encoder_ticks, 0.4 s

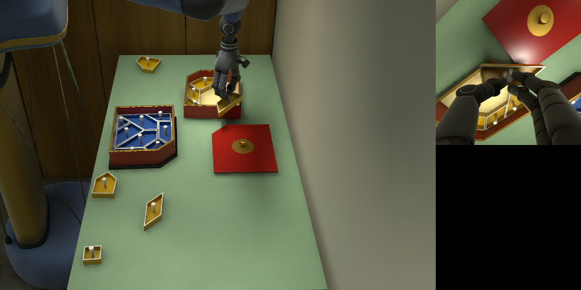R joints 87 38 -111 103 -72 -8 -63, 702 -224 929, -3 -7 -100, -79 -61 6, 3, tips 0 -14 176, 15 15 179, -15 9 177. Torso joints 881. Base. Camera 291 -1763 1955, 19 76 -62, 97 -23 2
3040,2478,784,3225,1223,1961,1336,3,0,-14,176,15,15,179,-15,9,177,881,0,0,2048

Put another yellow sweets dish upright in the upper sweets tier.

3053,2369,768,3155,1238,1998,1034,0,0,-11,175,15,9,177,-15,8,178,882,0,0,2048
